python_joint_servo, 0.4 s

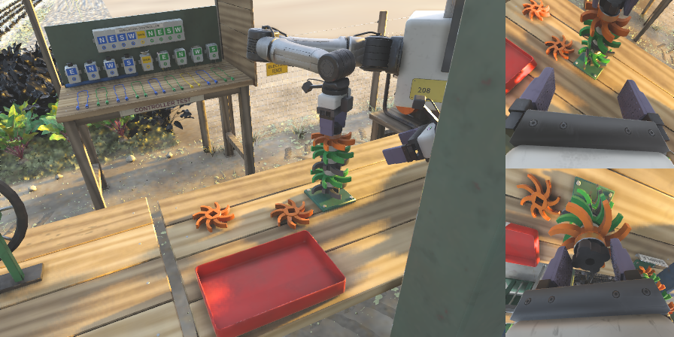R joints 109 64 -102 133 -80 89 169, 376 -270 1049, 0 0 -100, -98 21 0, 57. L joints 89 27 -94 107 123 -33 139, 443 -85 1051, -17 -85 -50, -98 20 0, 94. Torso joints 311. Base. Camera 1286 -17 1491, -74 -43 -52, -46 88 -7
right.servo_j([1.902, 1.122, -1.774, 2.314, -1.401, 1.547, 2.956])
right.gripper.move(0.057)
left.servo_j([1.549, 0.473, -1.634, 1.873, 2.138, -0.575, 2.421])
left.gripper.move(0.094)
torso.move(0.311)
base.move(0.000, 0.000, 0.000)

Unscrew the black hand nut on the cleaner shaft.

right.servo_j([1.879, 1.123, -1.747, 2.314, -1.404, 1.558, 2.617])
right.gripper.move(0.019)
